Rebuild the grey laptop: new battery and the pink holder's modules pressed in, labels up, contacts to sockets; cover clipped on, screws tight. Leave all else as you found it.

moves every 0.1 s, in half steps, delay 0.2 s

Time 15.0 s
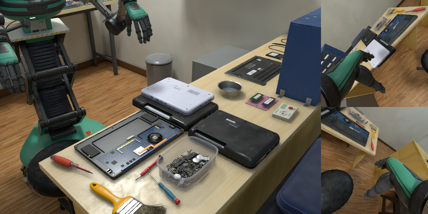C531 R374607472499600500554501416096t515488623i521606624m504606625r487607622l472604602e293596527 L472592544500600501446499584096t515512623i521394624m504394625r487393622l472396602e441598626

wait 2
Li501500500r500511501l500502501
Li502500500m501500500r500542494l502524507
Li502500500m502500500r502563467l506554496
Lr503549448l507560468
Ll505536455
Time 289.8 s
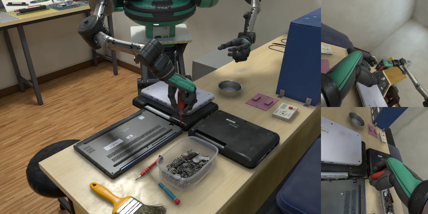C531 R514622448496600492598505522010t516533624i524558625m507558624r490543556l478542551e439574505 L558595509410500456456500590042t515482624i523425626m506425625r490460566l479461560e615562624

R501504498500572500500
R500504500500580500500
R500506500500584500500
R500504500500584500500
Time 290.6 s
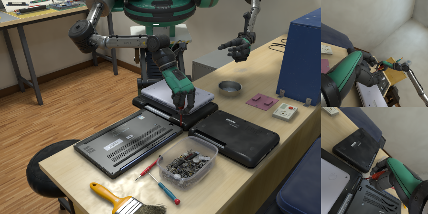C531 R514622448492600499567505426010t516533624i524558625m507558624r490543556l478542551e429579509 L558595509410500456456500590042t515482624i523425626m506425625r490460566l479461560e615562624

hold
hold
hold
R499504502500508503500
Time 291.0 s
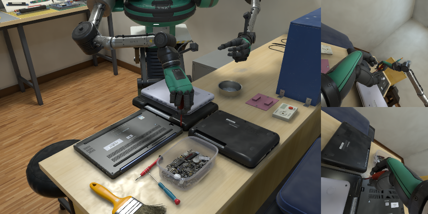C531 R514622448492600501547504412010t516533624i524558625m507558624r490543556l478542551e432581510 L558595509410500456456500590042t515482624i523425626m506425625r490460566l479461560e615562624

R500506500500522503500
R500506500500538500500
R500504500500552500500
R500504500502568501500
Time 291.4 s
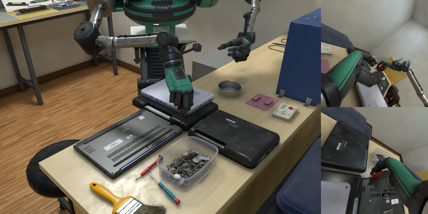C531 R515622448492600502537505407010t516533624i524558625m507558624r490543556l478542551e433581509 L558594509410500456456500590042t515482624i523425626m506425625r490460566l479461560e615562624

R501506498502584501500
R500506500500592500500
R500504500499592502500
R500504500500582503500
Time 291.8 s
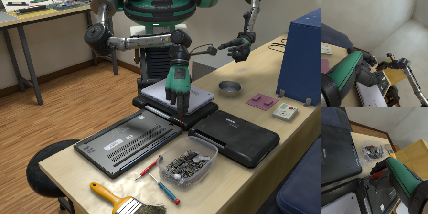C531 R515622448495600506486505401010t516533624i524558625m507558624r490543556l478542551e443582509 L558594509410500456456500590042t515482624i523425626m506425625r490460566l479461560e615562624

R500504500500568503500
R499504502499546502500
hold
hold
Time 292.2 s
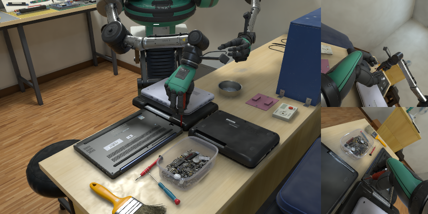C531 R515622448497600507437504423010t516533624i524558625m507558624r490543556l478542551e459581510 L558594509410500456456500590042t515482624i523425626m506425625r490460566l479461560e615562624

hold
R500496500e499492494
R500490500502494501500e489486488
R498490499502460501500e453492485
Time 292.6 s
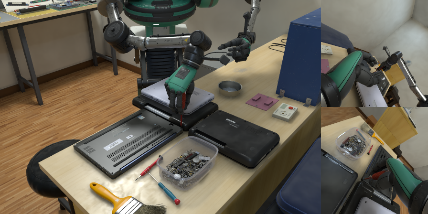C531 R515622448498600507433504426010t516533624i524558625m507558624r490543556l478542551e461581511 L558594509410500456456500590042t515482624i523425626m506425625r490460566l479461560e615562624

R499496502501422498500e419504489
R499498502501402498500
R497500503501396498500
R499500502501396498500
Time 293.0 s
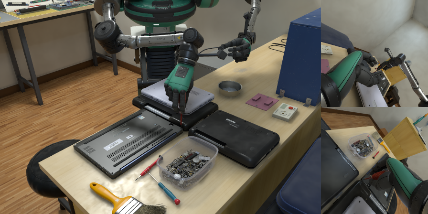C531 R515621448495600506465504407010t516533624i524558625m507558624r490543556l478542551e453580508 L558594508410500456456500590042t515482624i523425626m506425625r490460566l479461560e615562624

R499498502501398498500
R500498500500398497500
R497498500500396497500
R497496500500396497500
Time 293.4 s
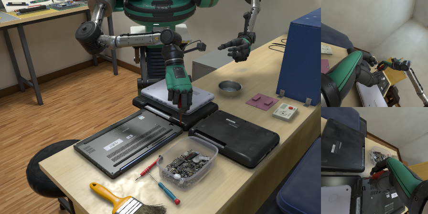C531 R514621448491600503537506407010t516533624i524558625m507558624r490543556l478542551e435580509 L558595508410500456456500590042t515482624i523425626m506425625r490460566l479461560e615562624

R497496497500398497500
R500498497501398498500
R500498497501398498500
R501498498500396497500
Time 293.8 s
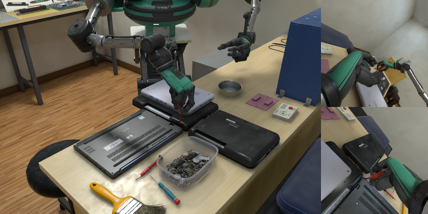C531 R513622448492600497590506457010t516533624i524558625m507558624r490543556l478542551e428578509 L558594509410500456456500590042t515482624i523425626m506425625r490460566l479461560e615562624

R500500500500404497500
R502498501500438497500
hold
hold
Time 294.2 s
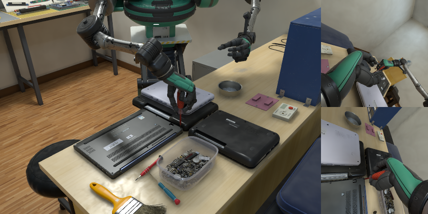C531 R514622448497600493597505525010t516533624i524558625m507558624r490543556l478542551e439574506 L558595508410500456456500590042t515482624i523425626m506425625r490460566l479461560e615562624

R498498499t499516494m499490495
hold
hold
R502502501
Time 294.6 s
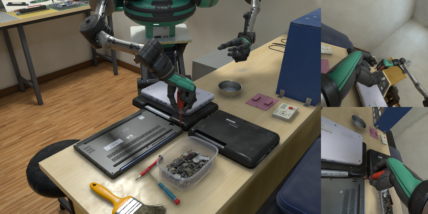C531 R514621447497600493595504529010t516533624i524558625m507558624r490543556l478542551e441573505 L558594508410500456456500590042t515482624i523425626m506425625r490460566l479461560e615562624

R500506503
hold
hold
hold
R500500500500506500500
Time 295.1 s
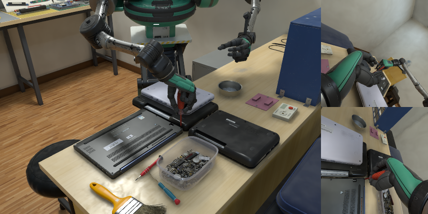C531 R514622448497600493595505529010t516534624i524558625m506558624r490543556l478542551e441574505 L558595508410500456456500590042t515482624i523425626m506425625r490460566l479461560e615562624

R500502500502520501500
R500504500502534501500
R500506500500546500500
R500506500500560500500
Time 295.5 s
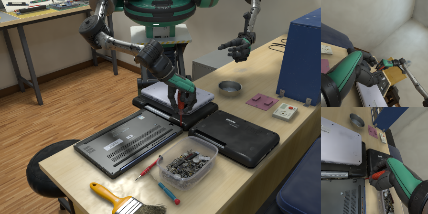C531 R514622448497600494597505523010t516534624i524558625m506558624r490543556l478542551e440574506 L558595508410500456456500590042t515482624i523425626m506425625r490460566l479461560e615562624

R502506501499572502500
R502506501499580502500
R500506500500584500500
R499506502500584500500
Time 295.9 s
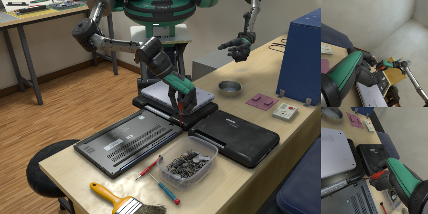C531 R514623448494600495598505482010t516533624i524558625m506558624r490543556l478542551e432577508 L558594509410500456456500590042t515482624i523425626m506425625r490460566l479461560e615562624

R499506502500582500500
R499506502502572501500
R500506500502560501500
R500506500500542503500
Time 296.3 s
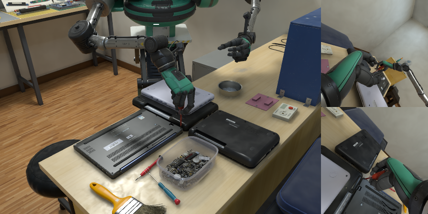C531 R514622448492600499571505430010t516534624i524558625m506558624r490543556l478542551e429580510 L558594509410500456456500590042t515482624i523425626m506425625r490460566l479461560e615562624

hold
hold
R499506502500500500500
hold
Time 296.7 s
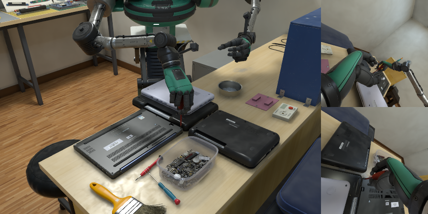C531 R514622448492600502546505411010t516534624i524558625m506558624r490543556l478542551e432581510 L558594509410500456456500590042t515482624i523425626m506425625r490460566l479461560e615562624

hold
R499506502502508501500
R499506502502522501500
R500506500502538501500
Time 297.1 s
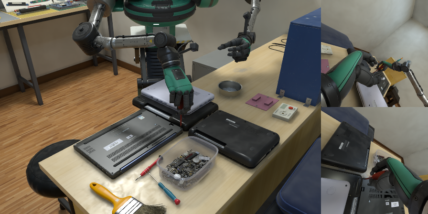C531 R514622448493600501546504411010t516533624i524558625m506558624r490543556l478542551e432582510 L558594509410500456456500590042t515482624i523425626m506425625r490460566l479461560e615562624

R500506500502552501500
R500506500502568501500
R500504500502584501500
R500504500502592501500
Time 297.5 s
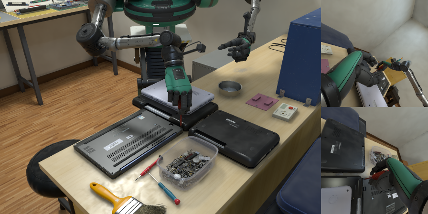C531 R514622448493600503522505403010t516533624i524558625m506558624r490543556l478542551e437583510 L558594509410500456456500590042t515482624i523425626m506425625r490460566l479461560e615562624

R502506501500592503500
R500504503500582503500
R500504503500566503500
R499504502502544501500
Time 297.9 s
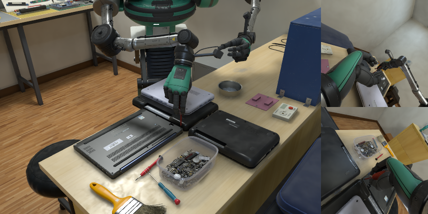C531 R514622448497600507461505408010t516533624i524558625m506558624r490543556l478542551e452583510 L558594509410500456456500590042t515482624i523425626m506425625r490460566l479461560e615562624

R499504502502520501500
hold
hold
R499498502
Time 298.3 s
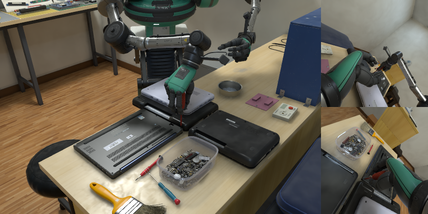C531 R515622448499600508433505426010t516534624i524558625m506558624r490543556l478542551e461581511 L558594509410500456456500590042t515482624i523425626m506425625r490460566l479461560e615562624

R500490500502494501500e488488490
R500490500500460500500e453490482
R500494500500422500500e419502486
R497500503502402501500
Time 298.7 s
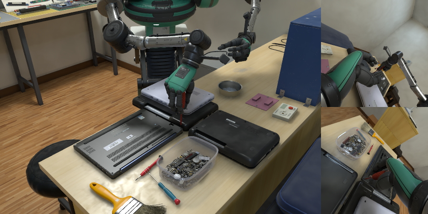C531 R515621448498600508436505423010t516534624i524558625m506558624r490543556l478542551e461580510 L558595508410500456456500590042t515482624i523425626m506425625r490460566l479461560e615562624

R499500504503396500500
R500500503501396498500
R500498503500396500500
R499498502500396500500
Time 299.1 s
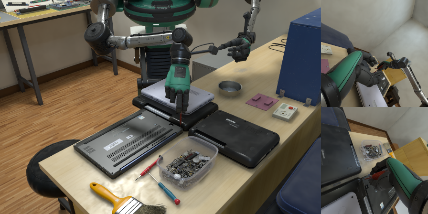C531 R514621448493600506501506400010t516534624i524558625m506558624r490543556l478542551e443581508 L558594509410500456456500590042t515482624i523425626m506425625r490460566l479461560e615562624

R499498502501396498500
R497498500500398497500
R498498499500398497500
R498498499500396497500
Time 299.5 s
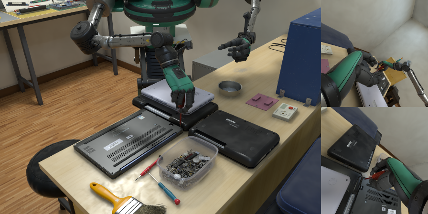C531 R514621449490600500568507427010t516534624i524558625m506558624r490543556l478542551e431580509 L558594509410500456456500590042t515482624i523425626m506425625r490460566l479461560e615562624

R498498499500396497500
R498498499501398498500
R500498500501404498500
R502498501500438497500
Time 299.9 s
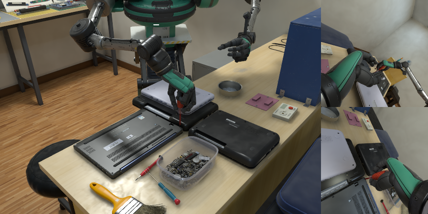C531 R514622448493600494600506493010t516534624i524558625m506558624r490543556l478542551e431577508 L558595508410500456456500590042t515482624i523425626m506425625r490460566l479461560e615562624

R502498501500476497500
R499498502500496500500
hold
hold
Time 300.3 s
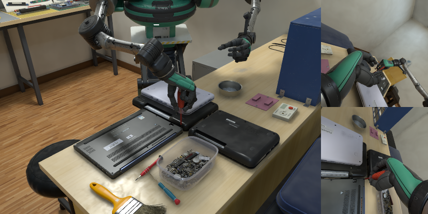C531 R514621448498600492595505529010t516534624i524558625m506558624r490543556l478542551e440574505 L558595508410500456456500590042t515482624i523425626m506425625r490460566l479461560e615562624

hold
R500502497
R500506497
hold
Rt500515495
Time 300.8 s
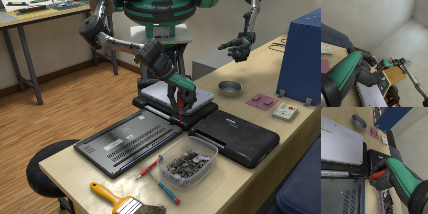C531 R514622448497600492596505529010t516534624i524558625m506558624r490543556l478542551e440574505 L558595508410500456456500590042t515482624i523425626m506425625r490460566l479461560e615562624

hold
hold
R500500500500508500500
R501502498500520500500
R503504500500534500500
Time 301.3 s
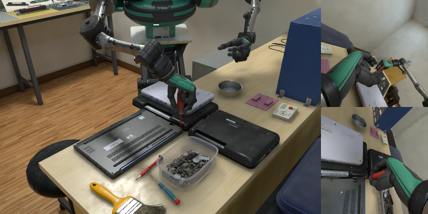C531 R514622448497600492596505529010t516533624i524558625m506558624r490543556l478542551e441574505 L558595508410500456456500590042t515482624i523425626m506425625r490460566l479461560e615562624

R503506500500546500500
R503506500500558500500
R503506500500572500500
R502506501500580500500
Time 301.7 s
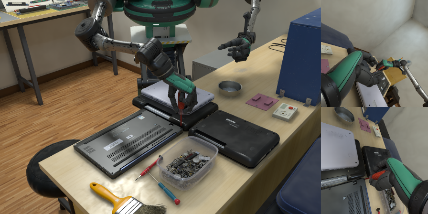C531 R514623448495600493600505501010t516533624i524558625m506558624r490543556l478542551e436577507 L558594509410500456456500590042t515482624i523425626m506425625r490460566l479461560e615562624

R502506501500586500500
R500506500500586500500
R500506500500582500500
R500506500500572500500
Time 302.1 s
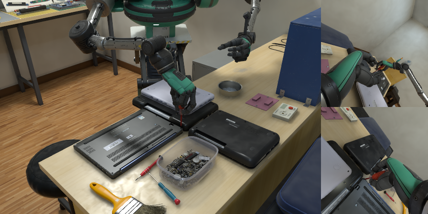C531 R515622448492600497584505446010t516533624i524558625m506558624r490543556l478542551e430579509 L558594509410500456456500590042t515482624i523425626m506425625r490460566l479461560e615562624

R500506500502558501500
R500506503502540501500
hold
hold
